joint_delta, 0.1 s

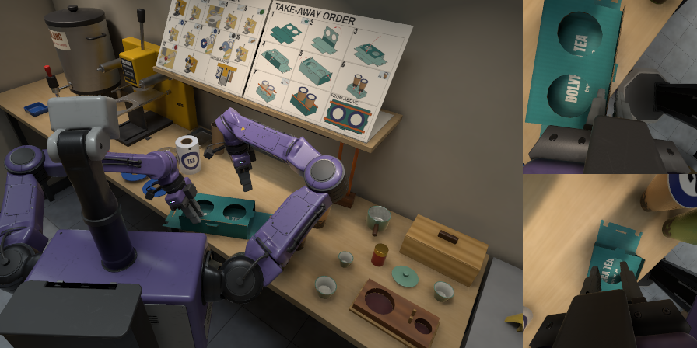R joints 134 45 61 104 74 123 -100, 455 -229 153, -8 -18 -98, -95 -30 13, 35. L joints 110 24 81 110 -46 -69 1, 378 -79 77, -8 -43 -90, -99 15 2, 18. Torso joints 573. Base. Camera -397 -297 867, 78 2 -62, 3 -100 1

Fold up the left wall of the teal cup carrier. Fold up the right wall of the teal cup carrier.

R546543432517460493278483 L518499511491530482501500 B500500500
